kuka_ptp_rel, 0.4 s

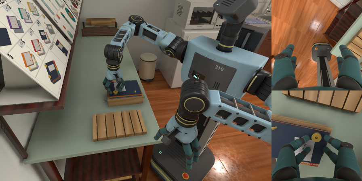R joints -34 106 31 116 -80 81 -129, 409 -352 890, 0 0 -100, 95 -30 0, 35, tips 18 -26 131, 19 26 131, -19 26 131, -19 -25 131. L joints 99 30 -82 87 -83 103 -32, 500 114 982, 0 0 -100, 0 -100 0, 112, tips 19 66 131, 19 -66 131, -19 -66 131, -19 66 131. Torso joints 602. Base. Camera 816 231 1449, -55 -56 -62, -74 67 6

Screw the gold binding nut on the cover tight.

R: PTP_REL {A1 -0.56, A2 -0.15, A3 0.29, A4 0.03, A5 -0.27, A6 -0.12, A7 -1.73}
